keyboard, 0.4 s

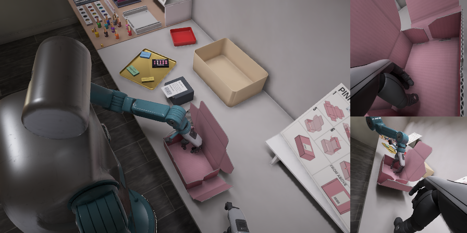R 182 896 202, -12 97 20, 11 -19 98, 44, tips 18 9 118, 16 90 121, 5 46 95. L 71 1009 538, -18 98 3, -96 -18 22, 22, tips 15 -29 124, 21 -64 125, 4 -66 125. Base. Camera 1030, 1 81 58, 100 -1 0

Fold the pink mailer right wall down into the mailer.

R> z52 thumb -1 -10 -1 index 3 5 -1 middle 0 41 9 L> z11 middle 1 1 0
